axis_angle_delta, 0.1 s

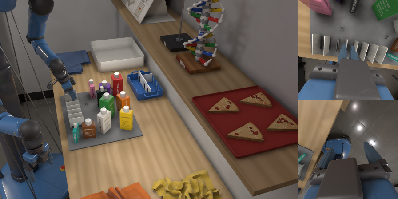R 438 -299 152, 0 0 -100, 0 -100 0, 94. L 192 229 113, 21 22 -95, 71 -70 0, 14. Base. Camera 1169 -848 1133, -33 73 -59, 90 44 4

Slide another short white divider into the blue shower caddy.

right position: 0.0 0.0 0.0
left position: -1.3 -0.4 -1.1; rotation: -0.83 0.46 0.30 0.3
